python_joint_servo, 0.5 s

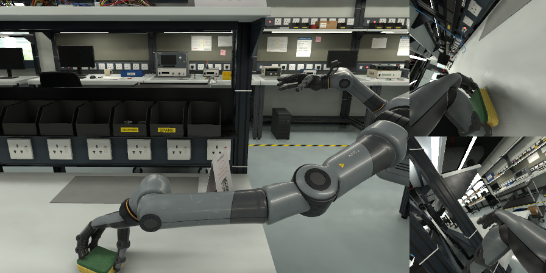R joints 28 58 -1 122 -120 47 -91, 558 -91 344, 36 89 -29, 93 -34 14, 96, tips 17 -13 122, 29 106 124, 6 107 125, -18 107 121. L joints 15 69 11 36 -115 41 139, 495 817 26, -3 39 -92, -95 -31 -10, 72, tips 16 -1 123, 27 -90 125, 6 -90 125, -16 -82 121. Torso joints 524. Camera -110 1066 526, 68 -67 -30, -70 -71 0
right.servo_j([0.481, 1.011, -0.024, 2.133, -2.099, 0.819, -1.595])
right.gripper.move(0.096)
right.move_thumb(0.017, -0.013, 0.122)
right.move_index(0.029, 0.106, 0.124)
right.move_middle(0.006, 0.107, 0.125)
right.move_ring(-0.018, 0.107, 0.121)
left.servo_j([0.254, 1.210, 0.198, 0.622, -2.002, 0.721, 2.425])
left.gripper.move(0.072)
left.move_thumb(0.016, -0.001, 0.123)
left.move_index(0.027, -0.090, 0.125)
left.move_middle(0.006, -0.090, 0.125)
left.move_ring(-0.016, -0.082, 0.121)
torso.move(0.524)

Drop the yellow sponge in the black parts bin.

right.servo_j([0.482, 1.011, -0.025, 2.132, -2.100, 0.820, -1.594])
left.servo_j([0.441, 1.178, 0.110, 0.495, -2.076, 0.704, 2.425])
left.gripper.move(0.057)
left.move_thumb(0.017, -0.007, 0.124)
left.move_index(0.027, -0.086, 0.125)
left.move_middle(0.006, -0.087, 0.124)
